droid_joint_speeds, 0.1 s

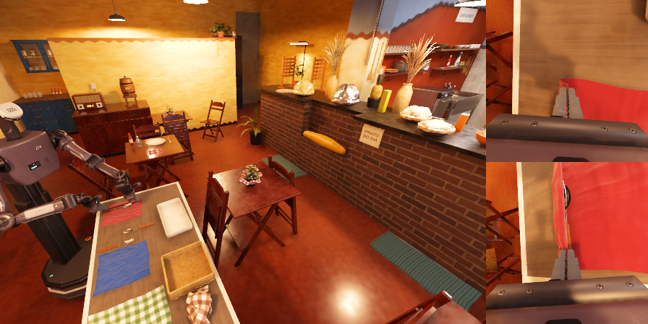R joints 25 22 -41 92 -66 -34 82, 455 27 51, 13 54 -83, 54 -74 -40, 2. L joints 51 -1 -30 36 -47 -92 100, 621 150 49, 1 42 -91, 55 -76 -34, 2. Torso joints 790. Base. Camera 1619 -957 1065, -14 86 -49, 99 15 -1

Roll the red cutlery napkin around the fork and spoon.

[-0.06, 0.03, 0.12, -0.23, 0.07, 0.39, -0.23, 0.97, 0.43, -0.27, -0.34, -0.91, 0.23, 0.33, -0.13, 0.97, 0.002, 0.000, 0.000, 0.00]
